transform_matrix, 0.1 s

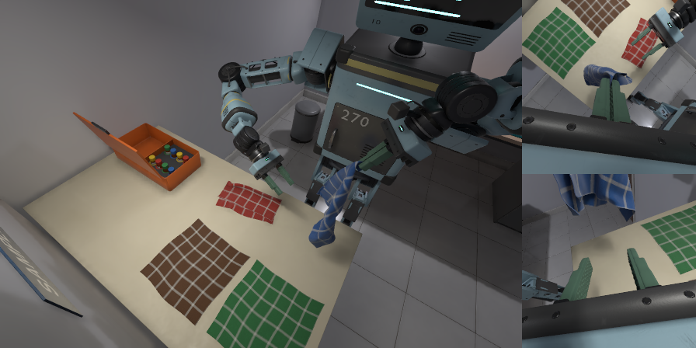R 370 -149 212, 18 89 -42, 98 -19 0, 51. L 387 41 450, 25 -44 -87, -88 -48 -1, 2. Base. Camera 855 31 831, -58 -33 -74, -54 84 6
right matrix: 0.081 0.981 0.176 0.370 0.410 -0.194 0.891 -0.149 0.908 0.000 -0.418 0.212; gripper: 0.051
left matrix: 0.412 -0.878 0.245 0.387 -0.761 -0.479 -0.438 0.041 0.502 -0.006 -0.865 0.450; gripper: 0.002
base: 0.000 0.000 0.000

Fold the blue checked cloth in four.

right matrix: 0.099 0.968 0.233 0.364 0.382 -0.253 0.889 -0.150 0.919 0.001 -0.395 0.219
left matrix: 0.519 -0.797 0.308 0.387 -0.693 -0.603 -0.395 0.041 0.501 -0.008 -0.865 0.450; gripper: 0.000
